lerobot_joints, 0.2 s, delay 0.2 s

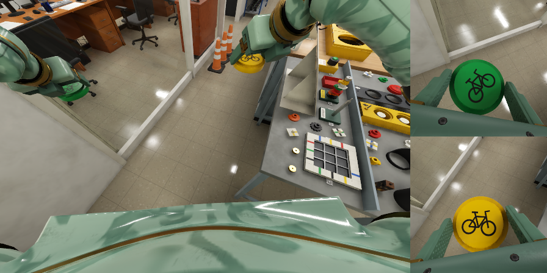R joints 89 43 -61 126 104 -117 -79, 468 -146 397, 63 15 -76, 24 -97 0, 82. L joints 72 72 -59 125 88 -112 -71, 477 383 319, 58 28 -77, 43 -90 0, 81. Torso joints 426. Base. Camera 105 -6 589, 53 -3 -85, -6 -100 0
{"right_j1.pos": 88.8, "right_j2.pos": 43.3, "right_j3.pos": -61.5, "right_j4.pos": 126.4, "right_j5.pos": 104.5, "right_j6.pos": -117.5, "right_j7.pos": -78.8, "right_grip.pos": 75, "left_j1.pos": 71.7, "left_j2.pos": 71.5, "left_j3.pos": -58.7, "left_j4.pos": 125.2, "left_j5.pos": 88.1, "left_j6.pos": -111.7, "left_j7.pos": -71.0, "left_grip.pos": 74, "t1.pos": 426.3, "forward.pos": 0.0, "left.pos": 0.0, "turn_left.pos": 0.0}

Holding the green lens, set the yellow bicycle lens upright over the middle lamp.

{"right_j1.pos": 88.9, "right_j2.pos": 43.7, "right_j3.pos": -61.4, "right_j4.pos": 126.9, "right_j5.pos": 104.7, "right_j6.pos": -117.5, "right_j7.pos": -78.6, "right_grip.pos": 66, "left_j1.pos": 71.9, "left_j2.pos": 71.6, "left_j3.pos": -58.8, "left_j4.pos": 125.7, "left_j5.pos": 88.5, "left_j6.pos": -112.2, "left_j7.pos": -70.5, "left_grip.pos": 65, "t1.pos": 426.3, "forward.pos": -7.5, "left.pos": -5.4, "turn_left.pos": 0.4}
